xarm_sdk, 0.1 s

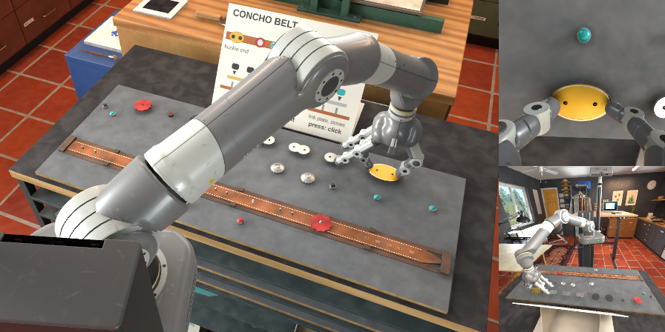R 546 -518 45, 0 0 -100, 31 95 0, 56, tips 0 -39 176, 30 115 166, 0 40 178, -30 115 166. Base. Camera -344 -231 958, 69 5 -73, 7 -100 1
arm.set_servo_cartesian([545.9, -517.6, 45.4, 180.0, 0.1, 162.1])
arm.set_gripper_position(314)
arm.move_thumb(0.0, -39.5, 175.8)
arm.move_index(30.3, 114.7, 165.5)
arm.move_middle(0.0, 40.1, 178.1)
arm.move_ring(-30.3, 114.7, 165.5)
base.move(0.0, 0.0, 0.0)

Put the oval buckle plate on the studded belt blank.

arm.set_servo_cartesian([546.0, -517.8, 52.2, 180.2, 0.1, 162.1])
arm.set_gripper_position(231)
arm.move_thumb(0.0, -32.8, 174.2)
arm.move_index(30.3, 108.7, 169.5)
arm.move_middle(0.0, 29.9, 176.2)
arm.move_ring(-30.3, 108.7, 169.5)
